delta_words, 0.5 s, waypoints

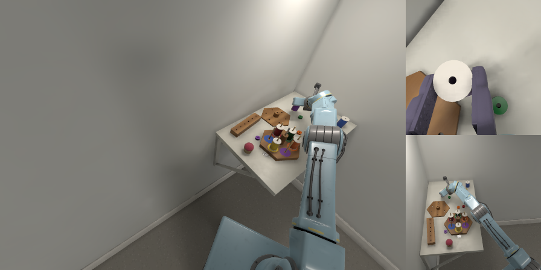R 580 572 734, 12 64 76, 99 1 -17, 36. Base. Camera 655, 0 76 65, 100 0 0

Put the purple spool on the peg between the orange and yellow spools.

R left 78 up 98 near 146 ccw 24 close 36 B500500500
